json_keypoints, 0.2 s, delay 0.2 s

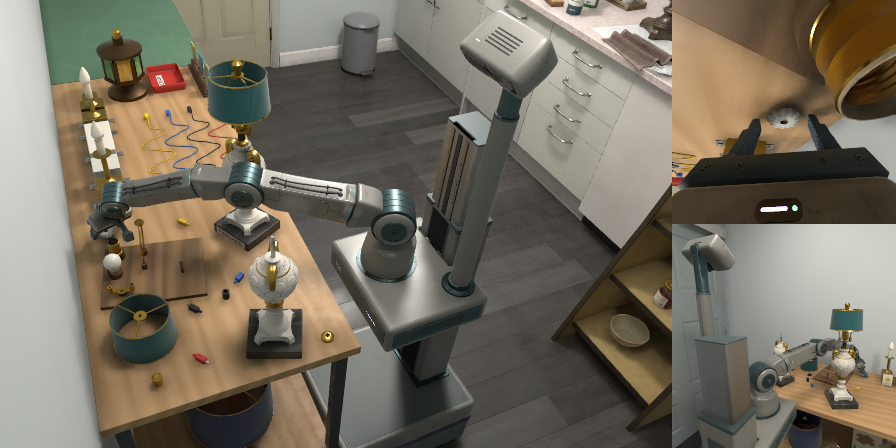R 740 -448 20, 21 -49 -85, 92 39 0, 67. Base. Camera 708 940 1204, -34 -66 -67, -91 41 5
{"arm": {"points": [715.0, -389.3, 121.7, 700.0, -464.9, 20.0, 780.2, -430.6, 19.9]}, "base": [0.0, 0.0, 0.000]}

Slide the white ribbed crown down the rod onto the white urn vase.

{"arm": {"points": [715.4, -389.6, 119.3, 700.6, -465.4, 17.6, 780.7, -431.0, 17.7]}, "base": [-0.1, 0.0, 0.000]}
